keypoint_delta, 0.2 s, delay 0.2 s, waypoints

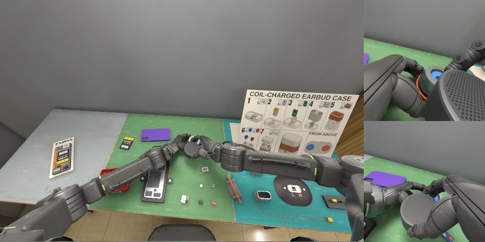R 47 548 299, -57 82 3, 5 0 100, 58, tips 12 5 105, 20 76 105, 5 76 105, -8 34 48, -18 34 44. L 45 615 364, 86 50 9, 10 0 -99, 57, tips 13 -4 105, 19 -74 105, 6 -73 106, -9 -36 47, -18 -35 43. Base. Camera 1438, 0 77 64, 100 0 0

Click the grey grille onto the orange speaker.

R514504560499500521504500491t504545486i498475497m500477495r500501499l500500500 L499500501500500514502500485t504454487i499526496m500519496r501501500l500500500 B500500500
